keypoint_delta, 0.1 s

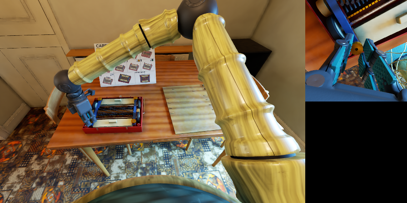R -316 509 390, -1 100 0, 74 1 -67, 22. Base. Head -8 44. Camera 1373, 0 70 71, 100 0 0

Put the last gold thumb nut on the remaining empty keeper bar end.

R500504500516500486484500515 B500500500
